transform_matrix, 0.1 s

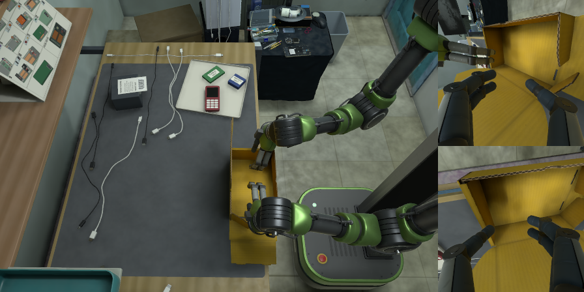R 516 -62 899, 32 14 -94, 1 99 15, 55, tips 0 -36 145, 12 35 147, -12 35 146. L 535 93 929, 11 -76 -64, 16 65 -74, 49, tips 0 33 146, 12 -33 146, -12 -32 147. Base. Camera 623 476 1890, 1 -51 -86, -100 -1 -1
right matrix: -0.947 0.007 0.320 0.516 0.056 0.988 0.142 -0.062 -0.316 0.152 -0.937 0.899; gripper: 0.055; thumb: 0.000 -0.036 0.145; index: 0.012 0.035 0.147; middle: -0.012 0.035 0.146
left matrix: -0.981 0.158 0.115 0.535 0.016 0.653 -0.757 0.093 -0.194 -0.741 -0.643 0.929; gripper: 0.049; thumb: 0.000 0.033 0.146; index: 0.012 -0.033 0.146; middle: -0.012 -0.032 0.147
base: 0.000 0.000 0.000

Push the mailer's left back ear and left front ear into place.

right matrix: -0.941 0.050 0.333 0.523 0.079 0.994 0.076 -0.037 -0.328 0.098 -0.940 0.871; thumb: 0.000 -0.037 0.145; index: 0.012 0.036 0.147; middle: -0.012 0.036 0.146
left matrix: -0.972 0.205 0.118 0.541 0.012 0.540 -0.842 0.148 -0.236 -0.816 -0.527 0.915
base: 0.000 0.000 0.001
